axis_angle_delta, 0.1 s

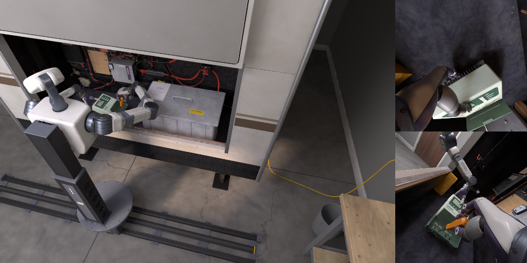R 584 -10 225, 4 32 -95, -11 94 31, 17, tips 15 30 124, 23 60 125, 7 64 125, -10 43 56, -22 42 51. L 614 237 98, 13 -95 -29, -2 -29 96, 66, tips 15 -7 124, 21 -88 126, 4 -88 125, -12 -88 122, -27 -96 106. Base. Camera -727 -955 1536, 65 16 -74, 26 -97 2

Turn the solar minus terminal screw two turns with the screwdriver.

right position: -0.6 -1.0 1.8; rotation: 0.71 0.16 -0.69 1.1; gripper: 0.2; thumb: 0.3 2.5 -0.9; index: -0.2 -1.0 -0.3; middle: -0.1 -1.4 -0.6; ring: 0.0 0.0 0.0; little: 0.0 0.0 0.0
left position: 0.0 0.0 0.2; rotation: -0.64 0.14 0.76 0.2; gripper: 5.1; thumb: -0.1 -4.0 -0.9; index: -0.1 2.5 -0.2; middle: 0.1 1.4 -0.2; ring: 0.0 0.5 0.0; little: 0.0 0.2 0.1
base: 0.0 0.0 0.0
